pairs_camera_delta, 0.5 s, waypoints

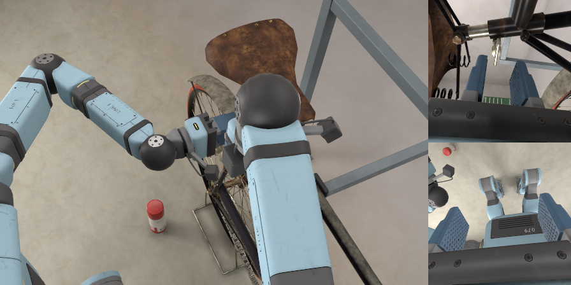R 58 54 696, -3 56 83, 42 76 -50, 94. L 39 -35 1030, 91 -33 26, -4 54 84, 33. Camera 1751, 3 -56 -83

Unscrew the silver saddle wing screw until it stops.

R: position x=+0 y=+0 z=+0 | L: position x=+4 y=-2 z=-3 rotation rx=-1.3 ry=+0.5 rz=-0.3
